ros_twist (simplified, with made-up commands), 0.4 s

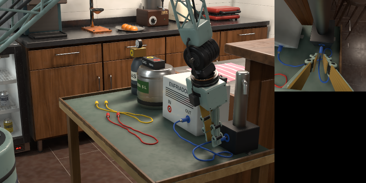R 831 33 65, 29 13 -95, -1 -99 -14, 25. Camera -10 -1033 651, 43 85 -30, 89 -46 -1

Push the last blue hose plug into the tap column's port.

twist: {linear: {x: -0.002, y: 0.000, z: 0.001}, angular: {x: 0.00, y: 0.00, z: 0.00}}
gripper: {position: 0.000}
